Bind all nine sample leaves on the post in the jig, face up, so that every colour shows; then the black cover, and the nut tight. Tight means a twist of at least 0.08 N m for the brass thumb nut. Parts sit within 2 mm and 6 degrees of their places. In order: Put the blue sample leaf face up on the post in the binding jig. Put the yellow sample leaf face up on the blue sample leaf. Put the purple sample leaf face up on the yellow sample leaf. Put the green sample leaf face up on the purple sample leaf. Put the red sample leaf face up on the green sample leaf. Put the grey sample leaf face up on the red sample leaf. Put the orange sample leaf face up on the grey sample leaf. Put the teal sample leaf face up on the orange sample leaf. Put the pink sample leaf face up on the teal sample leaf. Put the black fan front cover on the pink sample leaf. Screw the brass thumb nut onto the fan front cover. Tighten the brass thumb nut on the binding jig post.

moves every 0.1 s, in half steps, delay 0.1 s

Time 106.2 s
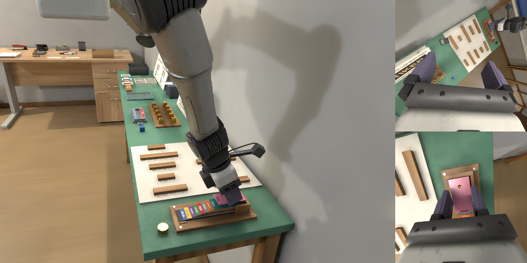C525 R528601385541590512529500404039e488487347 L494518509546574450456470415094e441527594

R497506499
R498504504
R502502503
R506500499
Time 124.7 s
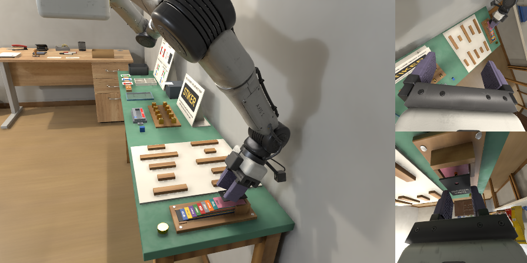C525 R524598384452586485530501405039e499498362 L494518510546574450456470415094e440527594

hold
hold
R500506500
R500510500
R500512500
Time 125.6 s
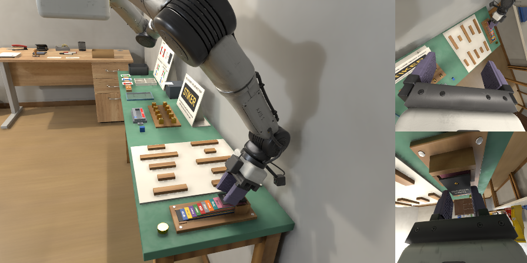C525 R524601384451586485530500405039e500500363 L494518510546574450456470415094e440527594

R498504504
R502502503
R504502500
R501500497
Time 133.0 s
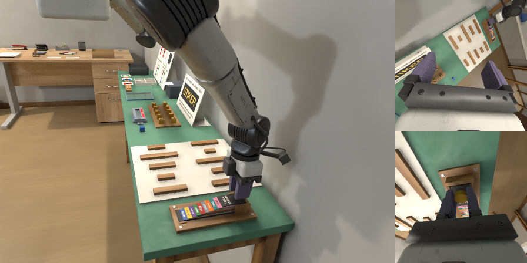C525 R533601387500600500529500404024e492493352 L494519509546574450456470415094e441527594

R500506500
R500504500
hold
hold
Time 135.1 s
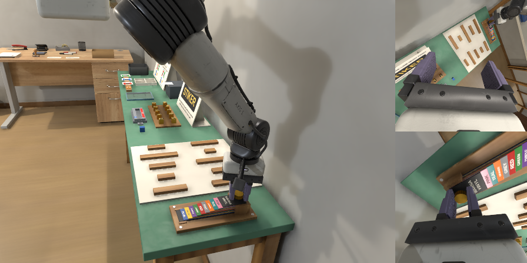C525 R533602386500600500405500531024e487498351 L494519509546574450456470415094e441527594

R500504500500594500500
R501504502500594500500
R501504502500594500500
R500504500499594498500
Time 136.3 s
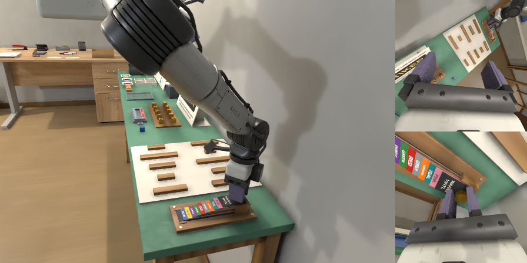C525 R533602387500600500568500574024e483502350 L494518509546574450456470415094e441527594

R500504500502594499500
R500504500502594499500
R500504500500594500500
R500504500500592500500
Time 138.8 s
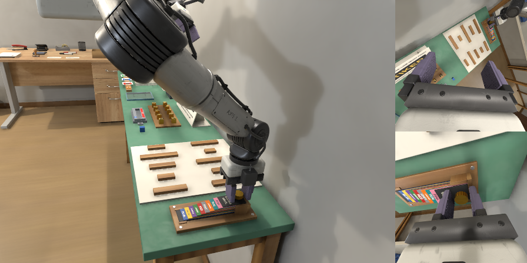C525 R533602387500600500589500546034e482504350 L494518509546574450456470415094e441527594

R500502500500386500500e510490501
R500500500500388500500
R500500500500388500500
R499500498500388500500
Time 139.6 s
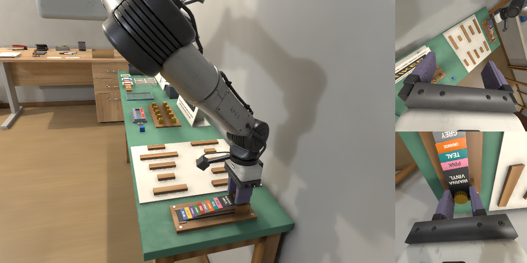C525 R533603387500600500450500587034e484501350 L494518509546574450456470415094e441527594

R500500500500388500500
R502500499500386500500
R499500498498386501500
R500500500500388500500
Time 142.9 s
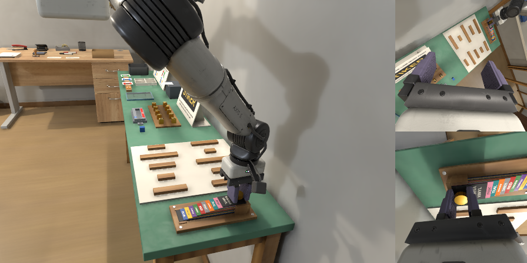C525 R533603387500600500401499484024e487499351 L494519509546574450456470415094e441527594

R500500500500612500500
R500500500500612500500
R500500500500612500500
R500500500500612500500
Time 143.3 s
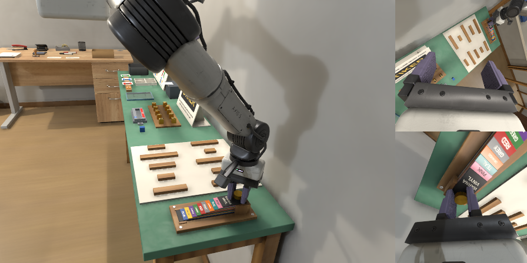C525 R533603387500600500426500568024e485501351 L494518510546574450456470415094e441527594

R500500500500614500500
R502500499500614500500
R502500499500612500500e497502499
R502500499500612500500
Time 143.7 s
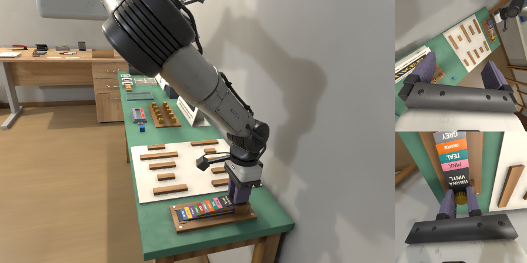C525 R533603387500600500488500599024e484502350 L494519510546574450456470415094e441527594

R502500499500614500500
R502500499500614500500
R502500499500612500500
R502500499500612500500
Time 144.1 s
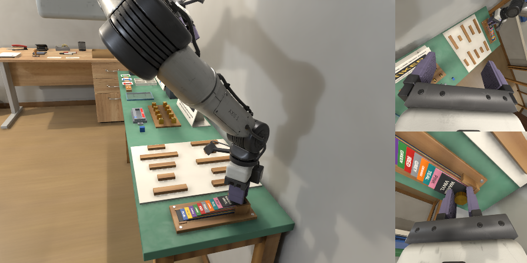C525 R533603387500600500564500577024e482504350 L494519510546574450456470415094e441527594

R502500499500612500500e497504499
R500500500500614500500
R500500500500614500500
R500500500500588500500
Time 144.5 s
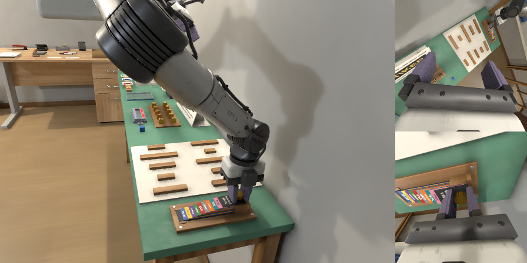C525 R533603387500600500600500508024e481505350 L494519510546574450456470415094e441527594

R500500500500546500500
hold
hold
hold
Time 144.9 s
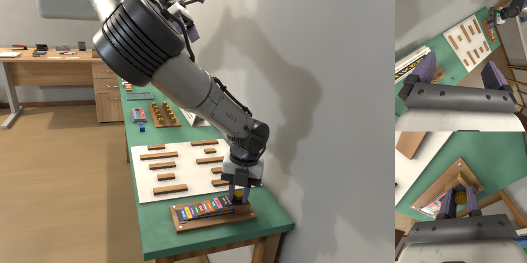C525 R533603387500600500597500477024e480506350 L494518509546574450456470415094e441527594

R500500500500498500514
R500500500500500500510
R500500500500500500500
hold
hold
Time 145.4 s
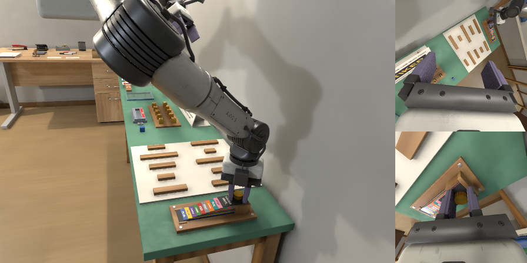C525 R533603387500600500597500478034e480506350 L494518509546574450456470415094e441527594

hold
R500500500500476500500
R500500500500434500500
R502500499500400500500
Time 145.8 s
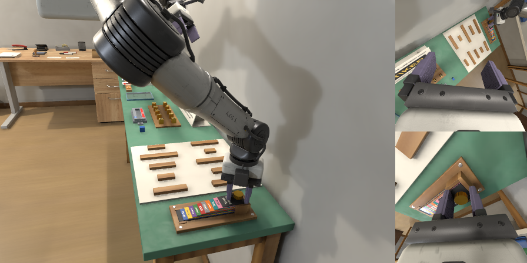C525 R533603387500600500600500498034e481505350 L494519509546574450456470415094e441527594

R502500499500388500500
R500500500499388498500e510488501
R500498500499388498500
R500498500500388500500
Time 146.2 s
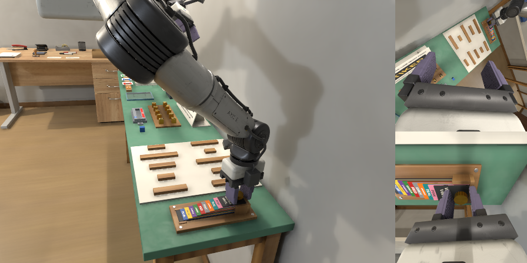C525 R533603387501600500571500570034e483503350 L494518509546574450456470415094e441527594

R500500500500388500500
R500502500500386500500
R500500500500386500500
R500500500500388500500
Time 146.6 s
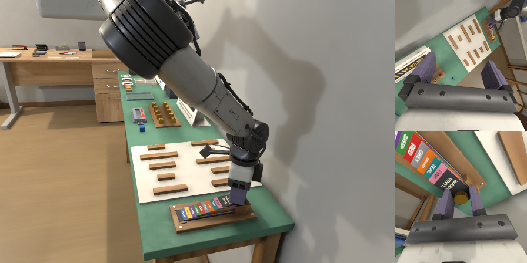C525 R533603387500600500508500600034e484502350 L494519509546574450456470415094e441527594

R500500500500388500500e510490501
R500500500498388501500
R500498500499388498500
R499500498500388500500
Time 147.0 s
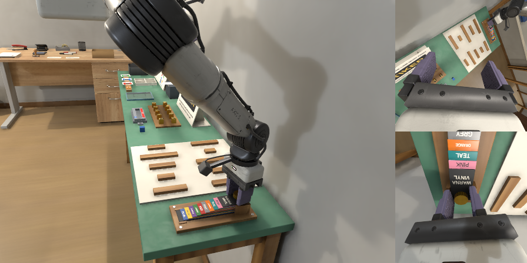C525 R533603387500600500434500575034e485501351 L494519509546574450456470415094e441527594

R499500498500386500500
R500500500500386500500
R501500502500388500500
R500500500500388500500e512490504
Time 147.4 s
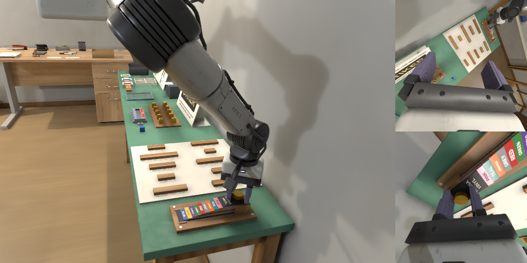C525 R533603387500600500400500494034e486500351 L494518509546574450456470415094e441527594

R500500500500388500500
R502498499499388498500
R500500500499388498500
R498500501500386500500
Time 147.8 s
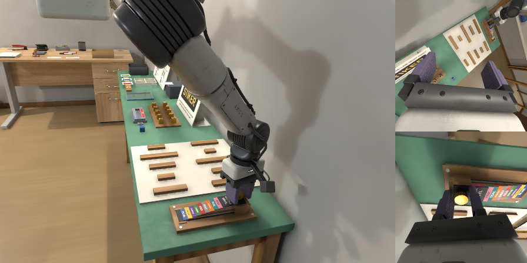C525 R533603387500600500427500431034e488498351 L494519509546574450456470415094e441527594

R500500500500386500500
R502500499500388500500
R500500500500388500500
R500500500500412500500
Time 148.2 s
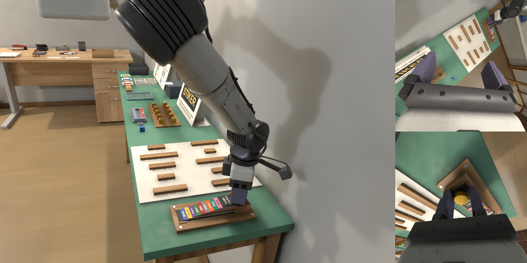C525 R533603387500600500510500400034e489498352 L494519509546574450456470415094e441527594

R500500500500454500500
hold
hold
R500500500500500500481
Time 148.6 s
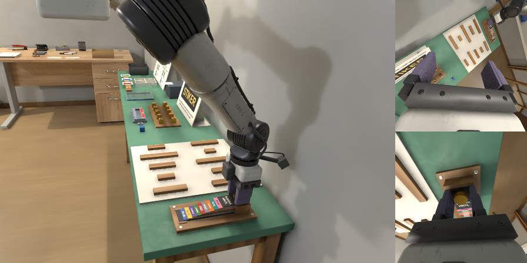C525 R533603387500600500530500405034e489497352 L494518509546574450456470415094e441527594

hold
hold
hold
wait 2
R500500500500524500500
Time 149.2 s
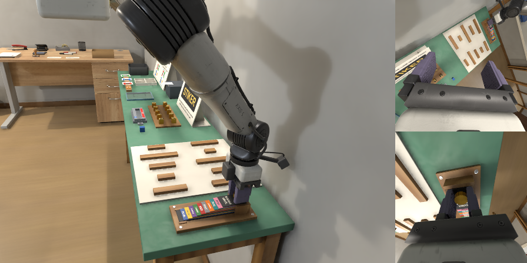C525 R533603387500600500530500405024e489497352 L494518510546574450456470415094e441527594

R500500500500568500500e500498500
R500500500500600500500
R500500500500612500500
R500500500500612500500
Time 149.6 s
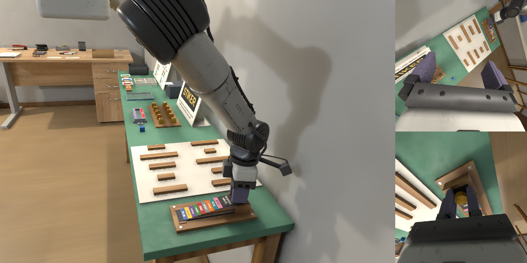C525 R533603387500600500470500405024e488498352 L494518509546574450456470415094e441527594

R500500500500612500500
R500500500500612500500
R500500500500614500500
R500500500500614500500e496500498
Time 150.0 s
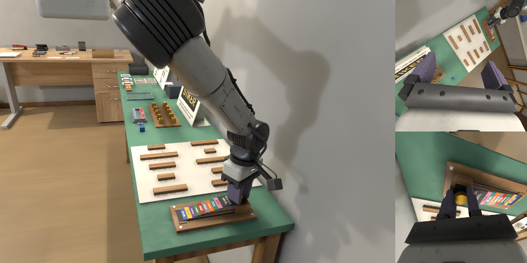C525 R533603387500600500416500446024e487499351 L494519509546574450456470415094e441527594

R500500500502612499500
R500500500500612500500
R500500500500614500500
R500500500500614500500
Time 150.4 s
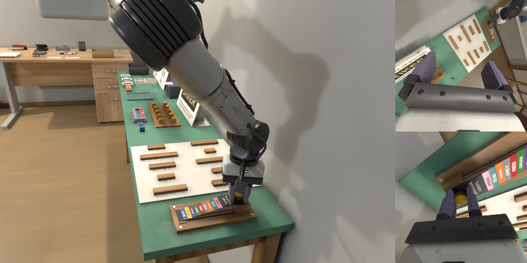C525 R533603387500600500403500524024e486500351 L494519509546574450456470415094e441527594

R500500500500612500500
R500500500500612500500e497502499
R502500499500612500500
R502500499500612500500
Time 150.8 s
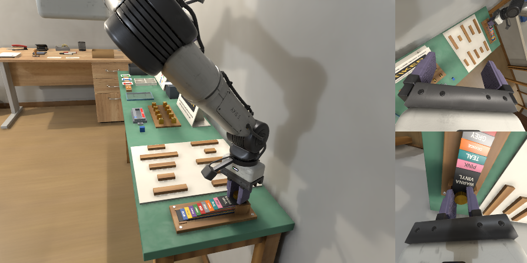C525 R533603387500600500459500591024e485501351 L494518509546574450456470415094e441527594

R500500500500614500500
R502500499500614500500
R502500499500614500500
R502500499500612500500
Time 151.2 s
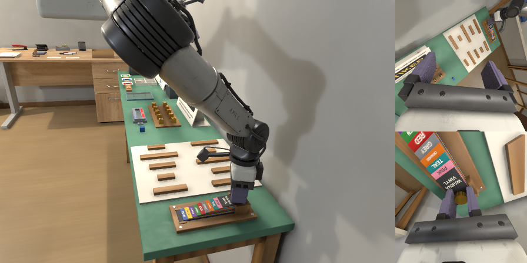C525 R533603387500600500528500596024e483503350 L494519510546574450456470415094e441527594

R502500499500612500500e497502499
R502500499500612500500
R502500499500612500500
R500500500500612500500
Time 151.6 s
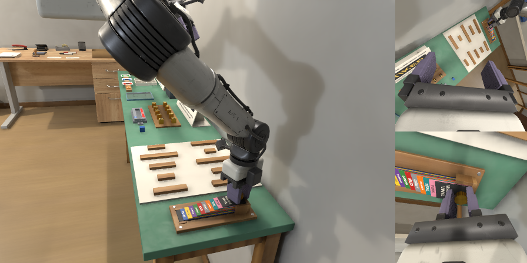C525 R533603387500600500588500547024e482504350 L494519510546574450456470415094e441527594

R500500500500614500500
R500500500500590500500
R500500500500546500500
hold
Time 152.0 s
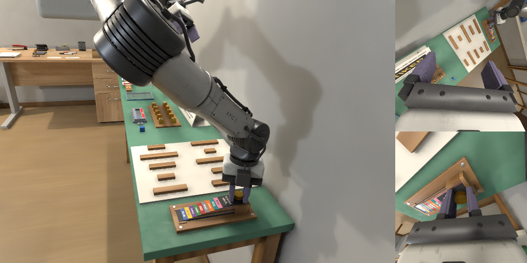C525 R533603387500600500598500478024e480506350 L494518510546574450456470415094e441527594

hold
R500500500500500500514
R500500500500500500510
hold
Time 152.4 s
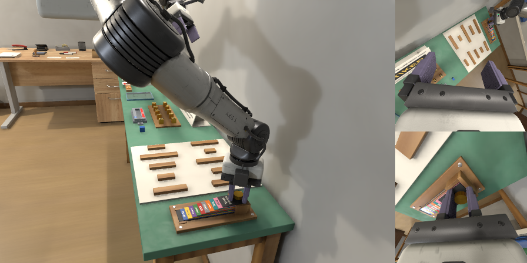C525 R533603387500600500597500478024e480506350 L494518509546574450456470415094e441527594

hold
hold
hold
R500500500500492500500
R500498500499456498500
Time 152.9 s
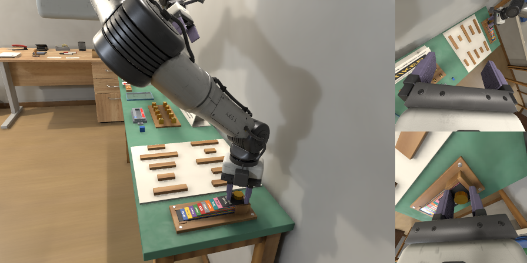C525 R533603387500600500598500478034e480506350 L494518509546574450456470415094e441527594

R500498500499414498500
R500500500500392500500e513488502
R501500502500388500500
R503500501500388500500
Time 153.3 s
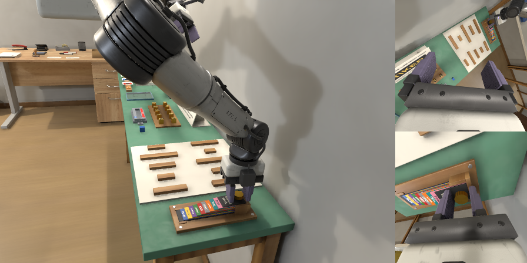C525 R533603387500600500593500537034e482504350 L494518509546574450456470415094e441527594

R500500500500386500500
R499500498500388500500
R500500500500388500500
R500500500500388500500
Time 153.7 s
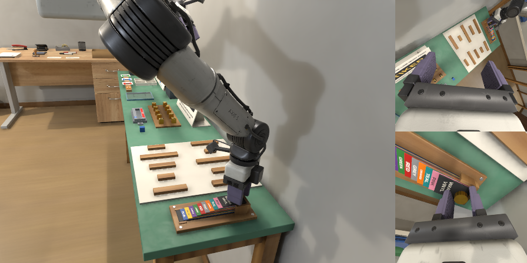C525 R533603387500600500528500596034e483503350 L494519509546574450456470415094e441527594

R500500500500386500500
R499500498500386500500e511490503
R500500500500388500500
R502498499499388498500
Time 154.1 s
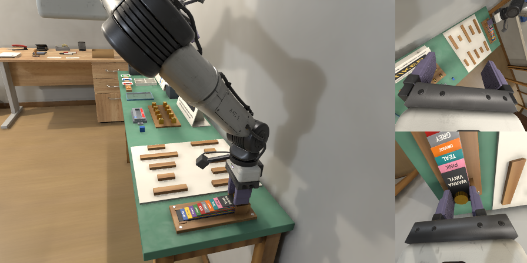C525 R533603387500600501459499591034e485501351 L494518509546574450456470415094e440527594

R500500500499388498500
R500500500500388500500
R501500502498388501500
R500500500500386500500
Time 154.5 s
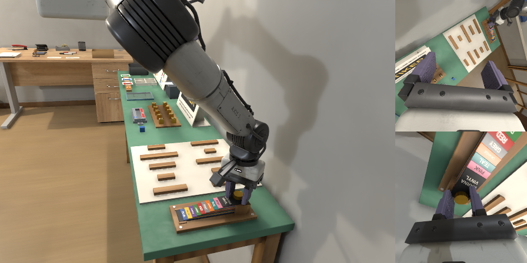C525 R533603387500600500406500534034e486500351 L494519509546574450456470415094e440527594

R498500501500386500500
R499500498500388500500e510490501
R500500500499388498500
R502498499499386498500
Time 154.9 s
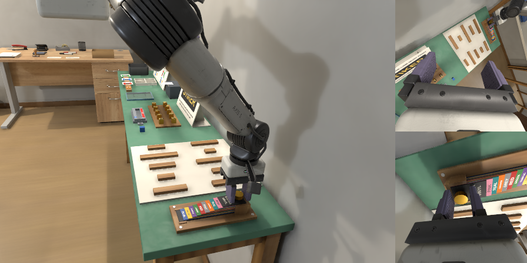C525 R533603387500600500410500456034e487499351 L494519509546574450456470415094e441527594

R500498500500386500500
R500500500500388500500
R500500500500388500500
R500500500500388500500
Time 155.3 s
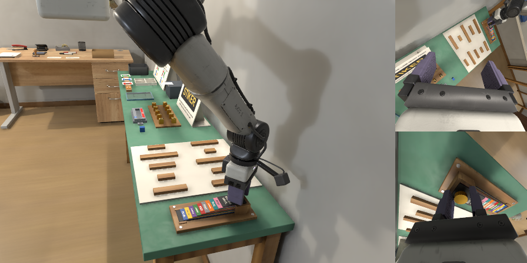C525 R533603387500600500470500405034e488498351 L494518509546574450456470415094e441527594

R500500500500394500500e509492504
R500500500500432500500
R501500502500474500500
R500500500500496500500
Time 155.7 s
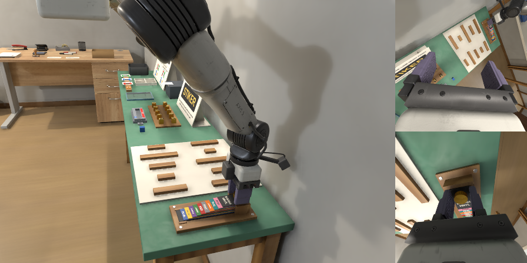C525 R533603387500600500529500404034e489497352 L494518509546574450456470415094e441527594

R500500500500500500481
hold
hold
hold
hold
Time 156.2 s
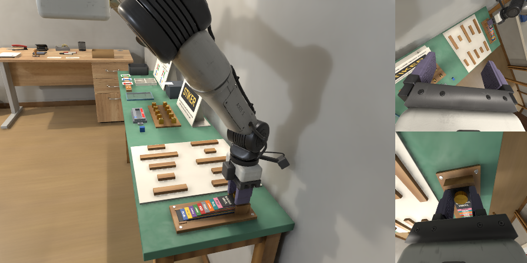C525 R533603387500600500530500404024e489497352 L494519509546574450456470415094e441527594

hold
R500500500500508500500
R500500500500544500500
R500500500500586500500
